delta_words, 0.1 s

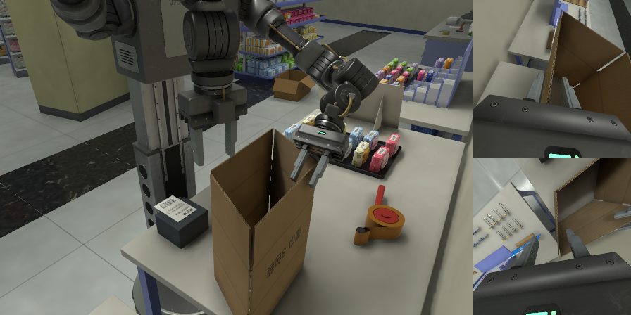R -39 295 533, 0 100 0, 84 0 55, 55. L 149 397 604, -46 60 -65, -82 0 57, 33. Base. Camera 1494, 0 49 87, 100 0 0

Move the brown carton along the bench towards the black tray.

R right 1 down 1 tipaway 0 L right 6 up 22 away 7 open 22 B500500500
